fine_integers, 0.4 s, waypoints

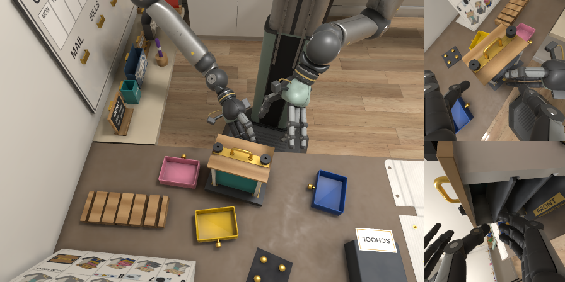R 464 -36 919, 66 69 -29, -22 -20 -96, 15, tips 0 -17 145, 23 15 146, 0 16 146, -23 15 147. L 458 18 1021, 51 -28 -81, -69 -70 -19, 89, tips 0 54 145, 23 -102 130, 0 -53 147, -23 -102 129. Base. Camera 911 9 1661, -47 -19 -86, -32 95 -3
46437,-3567,91878,-17570,7218,-5046,1538,0,-1715,14471,2303,1549,14633,0,1593,14630,-2303,1540,14673,45822,1760,102129,26886,-12053,9384,8902,0,5419,14496,2303,-10169,13005,0,-5254,14693,-2303,-10229,12931,0,0,0

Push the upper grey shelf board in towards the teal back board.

47050,-3580,91948,-17589,7256,-5143,1584,0,-1792,14479,2303,1559,14631,0,1590,14683,-2303,1596,14674,45757,1750,102145,26876,-12043,9380,8980,0,5458,14491,2303,-10347,12825,0,-5292,14690,-2303,-10284,12874,-6,-12,2
